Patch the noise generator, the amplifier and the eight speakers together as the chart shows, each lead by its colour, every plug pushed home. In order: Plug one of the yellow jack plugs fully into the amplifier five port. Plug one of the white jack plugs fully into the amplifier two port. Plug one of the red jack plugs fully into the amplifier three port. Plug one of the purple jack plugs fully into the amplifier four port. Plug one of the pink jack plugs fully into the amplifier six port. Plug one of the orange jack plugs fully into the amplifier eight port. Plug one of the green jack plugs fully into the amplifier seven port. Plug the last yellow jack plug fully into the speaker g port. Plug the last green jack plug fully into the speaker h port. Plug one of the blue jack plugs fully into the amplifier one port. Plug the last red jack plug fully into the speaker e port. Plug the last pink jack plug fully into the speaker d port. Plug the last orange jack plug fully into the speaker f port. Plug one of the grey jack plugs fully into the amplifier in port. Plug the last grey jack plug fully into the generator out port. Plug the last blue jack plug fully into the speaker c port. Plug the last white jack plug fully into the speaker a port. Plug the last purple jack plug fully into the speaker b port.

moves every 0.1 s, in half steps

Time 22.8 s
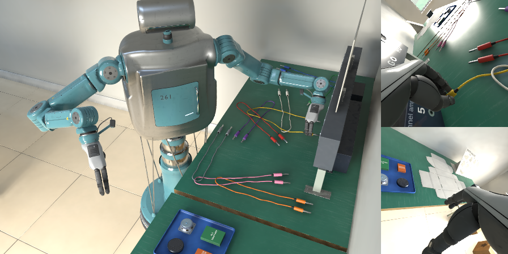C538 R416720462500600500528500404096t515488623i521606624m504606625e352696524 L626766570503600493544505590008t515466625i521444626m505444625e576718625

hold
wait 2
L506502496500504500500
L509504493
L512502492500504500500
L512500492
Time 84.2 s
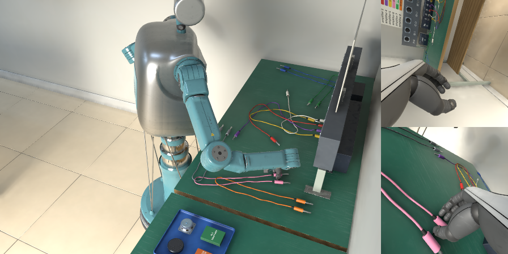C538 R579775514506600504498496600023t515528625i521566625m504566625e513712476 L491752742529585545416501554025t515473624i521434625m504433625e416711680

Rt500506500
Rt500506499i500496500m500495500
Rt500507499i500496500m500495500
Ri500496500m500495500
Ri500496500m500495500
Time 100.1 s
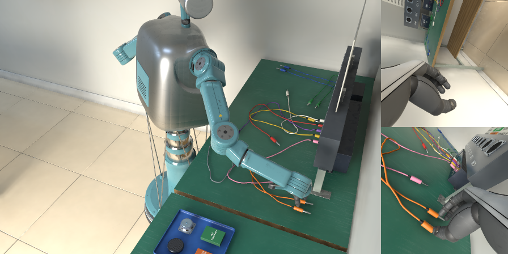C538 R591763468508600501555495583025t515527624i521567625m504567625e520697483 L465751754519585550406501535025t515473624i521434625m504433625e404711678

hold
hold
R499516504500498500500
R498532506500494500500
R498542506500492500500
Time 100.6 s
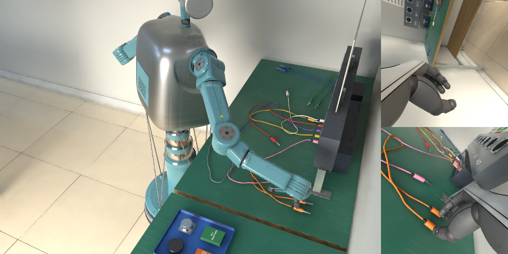C538 R590767469507600500553496585025t515527624i521567625m504567625e522699484 L465751754519585550406501535025t515473624i521434625m504433625e404711678

R499540504500494500500
R499532504500496500500
R499524502
R499520502
R500518500
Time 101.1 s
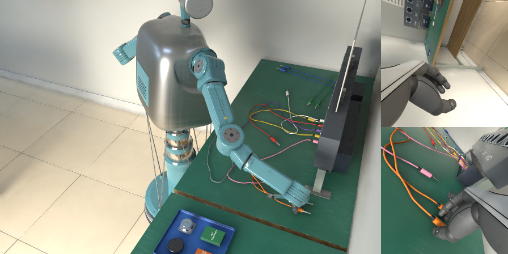C538 R590774469508600501551496586025t515527624i521567625m504567625e526703486 L465751754519585550406501535025t515473624i521434625m504433625e404711678

hold
R500504500
hold
hold
Rt500505500i500495500m500496500
hold
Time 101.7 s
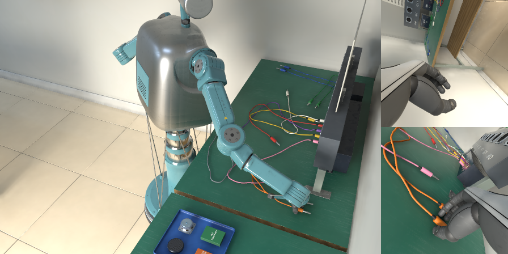C538 R590775469507600500551496586022t516528625i521564626m504565625e526703487 L465752754519585550406501535025t515473624i521434625m504433625e404711678

Ri500494500m500496500
Rt500505500i500494500m500495500
Rt500505500i500494500
Rt500505500i500494500m500495500
Rt500506499m500495500
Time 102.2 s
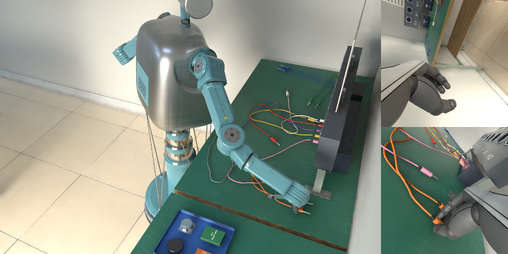C538 R590775469507600500551496586012t515531625i521558626m504559625e526703487 L465752754519585550406501535025t515473624i521434625m504433625e404711678

Rt500501499i500499499m500495500
Rt500504499i500496499m501500500
Rt500511497i499492497m500499499
Rt501518495i499488496m500497498
Rt502522493i499486495m500494497
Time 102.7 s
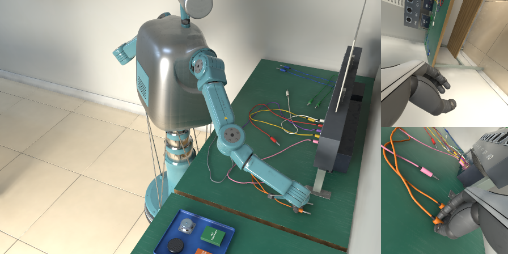C538 R590775469508600500551496586009t515533625i521556626m504557625e526703487 L465752754519585550406501535025t515473624i521434625m504433625e404711678

R500494500
R500476500t502520493i499486494
R500454500
R500438500i498486494e473466479
R500446500e478468483
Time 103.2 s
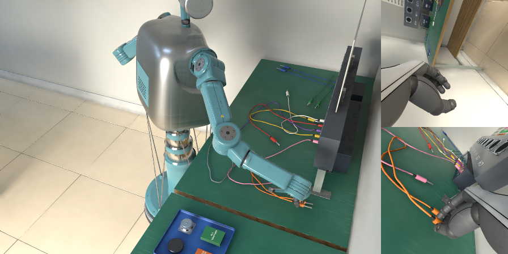C538 R590765469508600500551496586008t515534625i522556626m504557625e522699484 L465752754519585550406501535025t515473624i521434625m504433625e404711678

R500470500
hold
hold
hold
R492498522
R483494547500498500500
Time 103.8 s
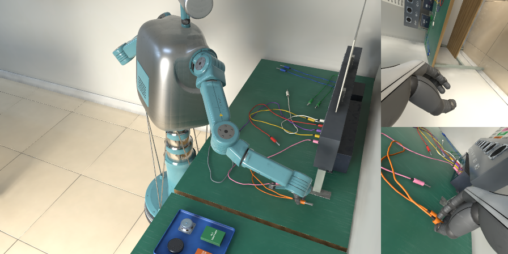C538 R590763471507600501551496586008t515534625i522556626m504557625e519697483 L465751754519585550406501535025t515473624i521434625m504433625e404711678

R471488577
R463484599500498500500
R457480616e417502505
R455480626503496499500e424512515
R462482631503496499500e444518518
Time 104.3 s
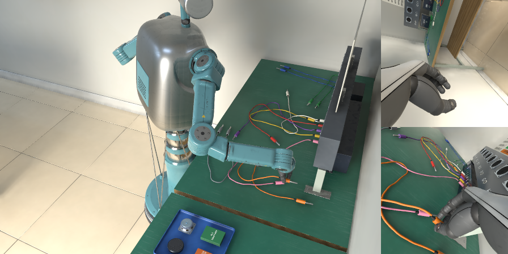C538 R580759497508600500549496587008t515534625i522556626m504557625e499699484 L465751754519585550406501535025t515473624i521434625m504433625e404711678

R475482631502496501500
R503486631500496500500t504520493
R531492629501494498500
R561498617503494499500
R583504603
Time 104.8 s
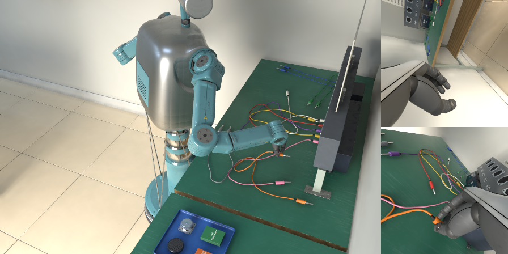C538 R583756530508600500546496589008t515534625i522556626m504557625e505700484 L465752754519585550406501535025t515473624i521434625m504433625e404711678

R595512589502496501500
R596520570
R587528536501498498500
R574536508
R558540492
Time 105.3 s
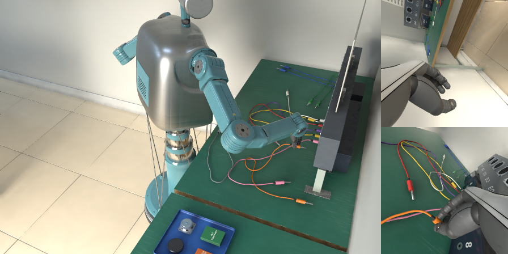C538 R606762544508600501544496590008t515534625i522556626m504557625e533700487 L465752754519585550406501535025t515473624i521434625m504433625e404711678

R545536487
R525522490
R508508495
hold
hold
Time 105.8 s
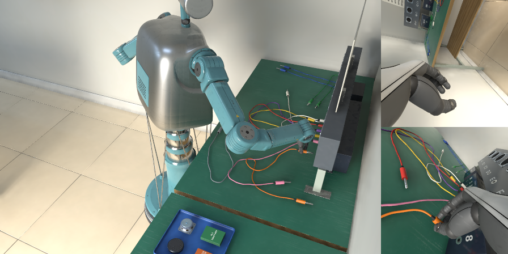C538 R612767543508600501544495590008t515534625i522556626m504557625e536704491 L465751754519585550406501535025t515473624i521434625m504433625e404711678

hold
R507498498499502502500
R514498497499506502500
R517498496
R515500495
R514500492
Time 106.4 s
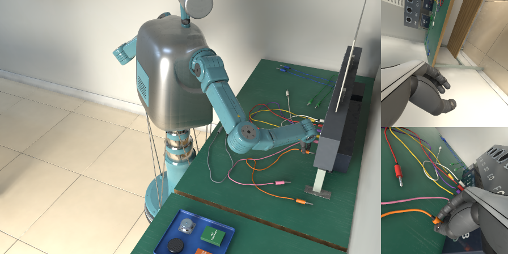C538 R614767542507600501546496589008t515534625i522556626m504557625e538705492 L465751754519585550406501535025t515473624i521434625m504433625e404711678

R514500492
hold
hold
hold
R508500496t504523492i498484494m500493497
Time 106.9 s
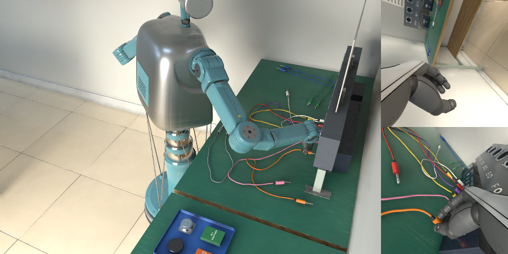C538 R616767541507600501546496589008t515534625i522556626m504557625e539705493 L465751754519585550406501535025t515473624i521434625m504433625e404711678

R515500495t504523491i498484493m500493496
R515500495493502502500
R512500496484502503500t504523491
R513500500474500507500
R509502503467500513500
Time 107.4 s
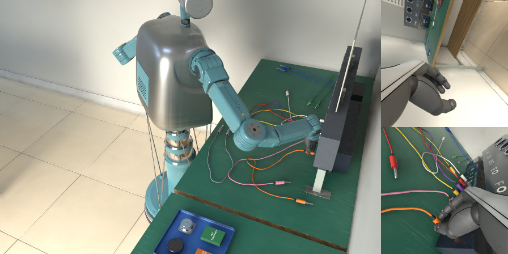C538 R619767540503599488546509588007t516534625i520556626m504556624e544705495 L465751754519585550406501535025t515473624i521434625m504433625e404711678

R507500503465500515500
R507500503470500512500
R506500500480500508500
Rt502523491i500483493m501494498
hold
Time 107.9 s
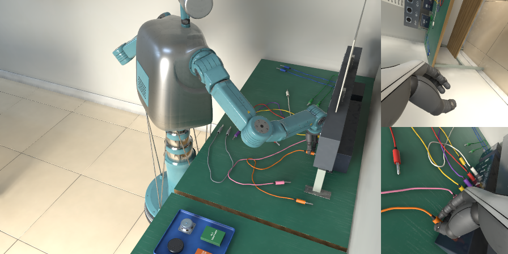C538 R619767540496595471544528585007t516534625i520556626m504557624e551705500 L465752754519585550406501535025t515473624i521434625m504433625e404711678

hold
R501498498t501512497i499491497m500497499
Rt500501500i499500500m499500500
Rt500499500i499501500m499501500
R500500500501500498500t500499500i500502500m500502500
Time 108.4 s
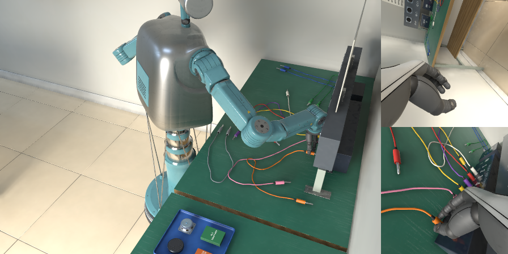C538 R619767540496595470544528585010t515532625i520558626m504558625e551705500 L465752754519585550406501535025t515473624i521434625m504433625e404711678

R496500500501498492500t500498499i500502499m500502499
R489502502502496484500t500498499i500503499m500503499
R479504505502494473500t500497499i500506499m500504500
R476504508502492467500t500499500i500505500
R474502507502492465500i501503500
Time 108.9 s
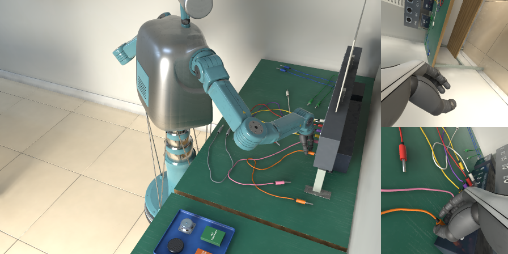C538 R616768541517594472545518587019t515530624i520564625m504562625e544702493 L465751754519585550406501535025t515473624i521434625m504433625e404711678

R476504508502492465500i501500500
R475504510504494465500m500501501
R475504510504494465500
R478504507502496471500
R483504504502498477500
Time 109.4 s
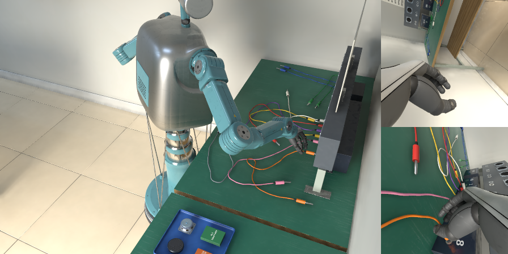C538 R611768544545586476544502590019t515530624i521564625m504563626e531702487 L465751754519585550406501535025t515473624i521434625m504433625e404711678

R491502501501500485500
hold
hold
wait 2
Rt500503500i500498500m500497500
Rt500505500i500496500m500494500
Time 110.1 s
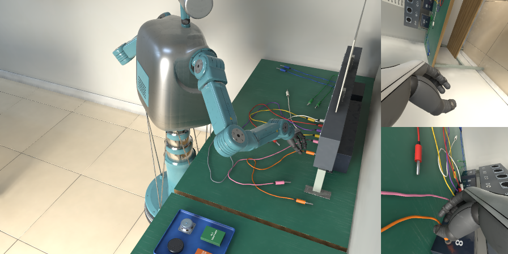C538 R610768544549584476544500590018t515530624i521563625m504563626e526705488 L465751754519585550406501535025t515473624i521434625m504433625e404711678

Ri500496500
Rt500505500i500495500m500494500
Rt500504500i500495500m500494500
Rt500504500i500495500m500494500
Rt500505500i500495500m500494500
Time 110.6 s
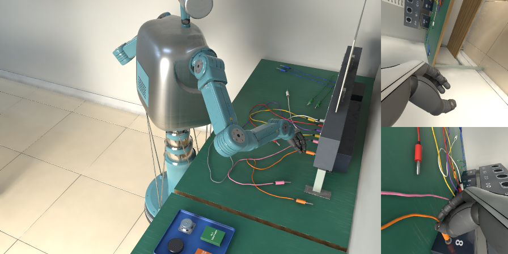C538 R610768544549584476544500590003t516537625i521556625m504554626e526705488 L465751754519585550406501535025t515473624i521434625m504433625e404711678

Rt499505500i500495500m500494499
R502500501t499506500i500495500m501499499
R510500495t499508499i500494499
R521500491t499504499i500495499m501497499
R528500487t500511496i499493497m500494498
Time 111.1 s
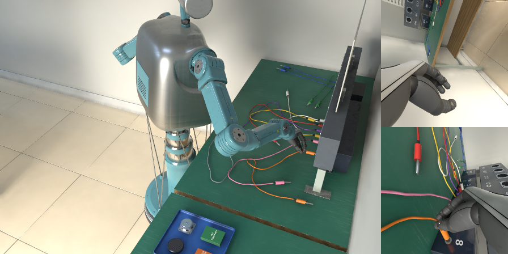C538 R611768543548584476544500590000t517539626i522553627m504551625e528704488 L465752754519585550406501535025t515473624i521434625m504433625e404711678

R534500483
R537500480m500496499
R536502479
R528500481
hold
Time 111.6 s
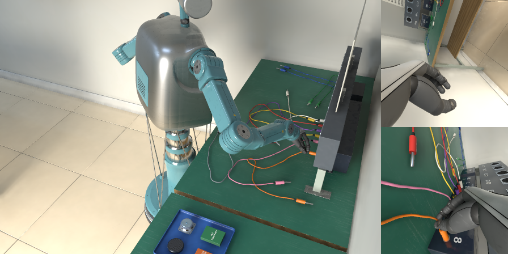C538 R615768542548585477543499590000t517539625i522554626m504548624e532702488 L464752754520585549406501535025t515473624i521434625m504433625e404711678

hold
R514500490498500499500t499509497 L522494487497500503500
R503500499t498504498i499497499m500503501 L544488474492500504500
R502500501500500500500t498495499i499506499m499512501 L568482459485500505500
Rt498489499i499512499m500518502 L585478448480500508500
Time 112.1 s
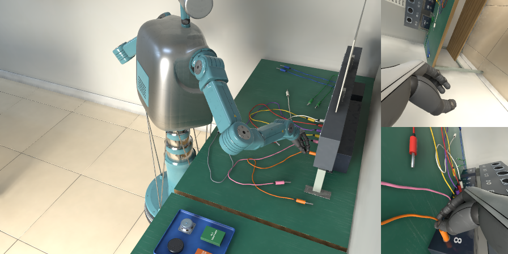C538 R615768542548585477543500590000t517539625i521554626m504549625e531702488 L470750750518587546406501535025t515473624i521434625m504433625e404710680

Rt498488499i500513499m500516500 L601478441480500508500
Rt497489500i500509500m500508500 L607480435483500506500
Rt499495500i500503500 L611482432483500504500
R497498501t500499500 L609484432485500505500
R494486504t500501500 L608488433488500504500
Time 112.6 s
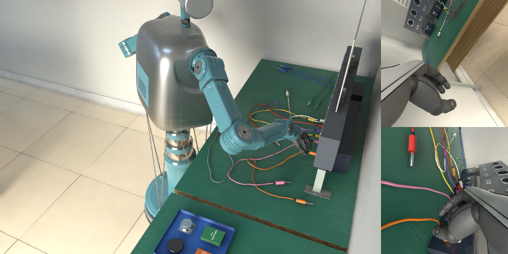C538 R615768542548585477543500590025t515526624i521567625m504566626e531702488 L500745732511594531406500535025t515473624i521434625m504433625e411710696

R489472507 L611492432491500501500
R479460509 L611494430494500500500e580518572
R472456513 L609496430e592520568
R461454518 L609500432e607526557
R453454523 L609504432501500498500e619540536
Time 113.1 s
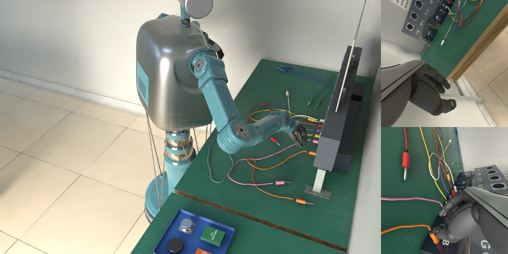C538 R609758545548585477543500590024t515527624i521566625m504566626e528698485 L528744714510596527406499535025t515473624i521434625m504433625e433714715

R454462521 L603506434503500497500e622554509
R467474515 L596506436506502496500e616556487
R482486508 L577506448506502496500
L554504463505500498500
L528504481
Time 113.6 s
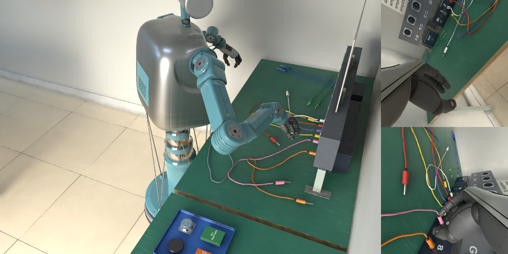C538 R601752549548585477543500590024t515527624i521566625m504566626e524698484 L550745700511594532406499535025t515473624i521434625m504433625e459726713

hold
hold
hold
B502502499
B507508495
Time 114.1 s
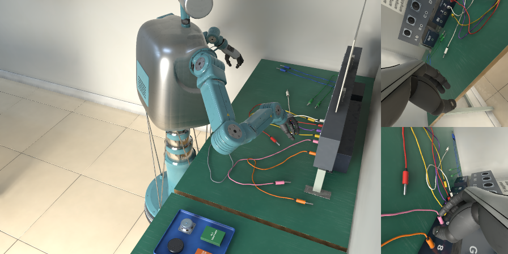C538 R602752549548585477543500590024t515527624i521566625m504566626e524698484 L551745699511594532406499535025t515473624i521434625m504433625e461726713

B514517490
B522526486
B529534482
B535540478
B539545475
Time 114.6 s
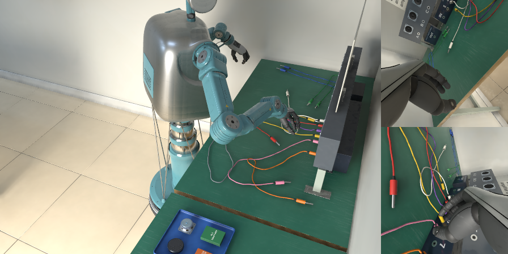C538 R605752560546585475549500587024t515527624i521566625m504566626e523698500 L563745713513594531408500540025t515473624i521434625m504433625e474726732

B541548474
B542549473
B542549473
B541547474
B538543476
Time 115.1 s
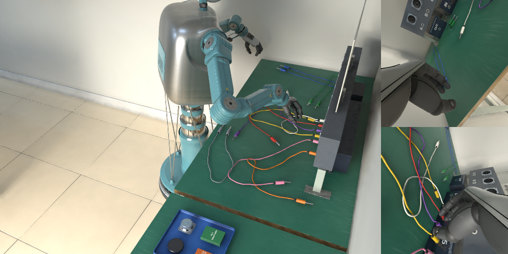C538 R612752580543585470557500582024t515527624i521566625m504566626e524698528 L586746736516594530413499549025t515473624i521434625m504433625e499726764

B533538479
L499498497501500498500 B527531483
B520524487
B513515491
B505507496
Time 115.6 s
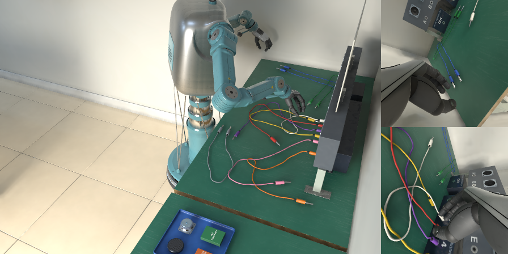C538 R617752591541585467562500578024t515527624i521566625m504566626e527698544 L601746749519594529416500555025t515473624i521434625m504433625e515727782

hold
hold
L500500500
hold
hold
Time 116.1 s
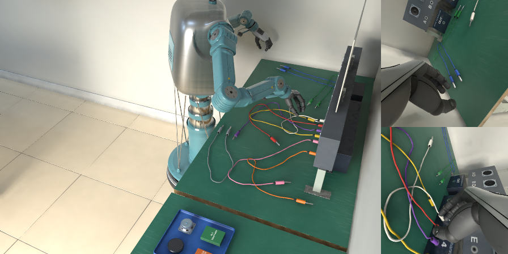C538 R617752591541585467562500578024t515527624i521566625m504566626e527698545 L601745749519594529416500555025t515473624i521434625m504433625e515727782

hold
R508500512501510503500
R517502528505522504500
R528502545509534505500
R535504556512544509500
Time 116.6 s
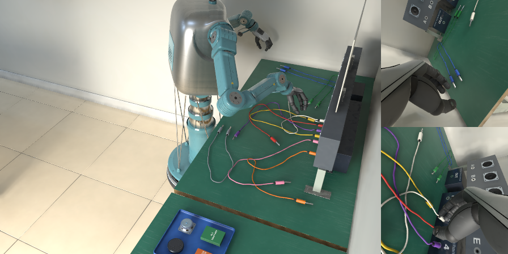C538 R621752598532588464576499566024t515527624i521566625m504566626e532706549 L601745749519594529416500555025t515473624i521434625m504433625e515727782

R541502567514552509500
R547502575516556508500
R548500578518558504500
R547502575518558503500
R545502574518558503500
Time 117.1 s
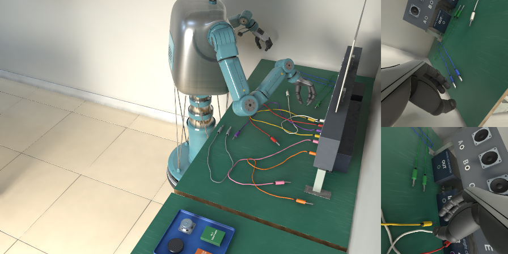C538 R632754617509594468598498519024t515527624i521566625m504566626e552731578 L601745749519594529416500555025t515473624i521434625m504433625e515727782

R545502574519558501500
R545502574518558498500
R543504574518558496500
R541504573517558494500
R542506571516558491500
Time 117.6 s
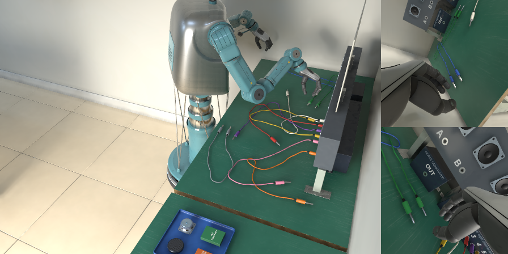C538 R643754637498599483594496466024t515527624i521566625m504566626e566735609 L601745749519594529416500555025t515473624i521434625m504433625e515727782

R541512568516556491500
R536520563514550490500
R524532543509534493500e517482545
R511542521504516495500e511492506
R502534505e504500489
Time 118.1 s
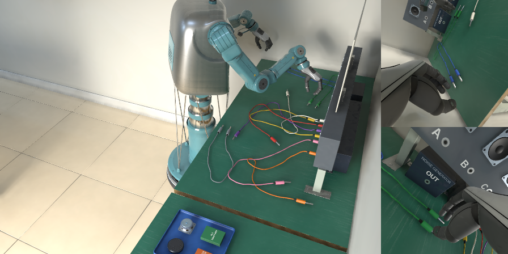C538 R650762649499600492578496438024t515527624i521566625m504566626e572730626 L601745749519594529416500555025t515473624i521434625m504433625e515727782

hold
R500502500500500500500
hold
hold
R502516501
R506532502
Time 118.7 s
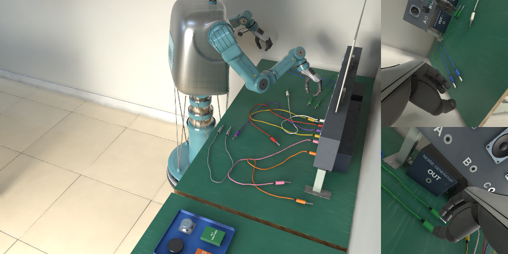C538 R650764649500600492578495438024t515527624i521566625m504566626e572730625 L601745749519594529416500555025t515473624i521434625m504433625e515727782

R506542500
R506540500
R504534500
R502524501
R500518500
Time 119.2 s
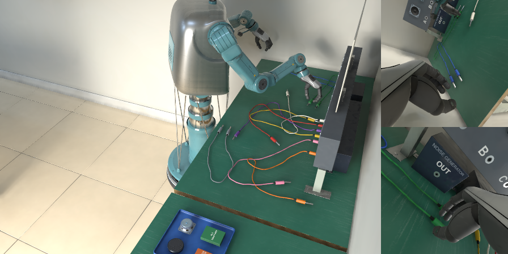C538 R651773649499600492578496438024t515527624i521566625m504566626e571731626 L601745749519594529416500555025t515473624i521434625m504433625e515727782

R500516500
R500510500
R500504500
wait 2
Rt501504500i500496500m500494499
hold
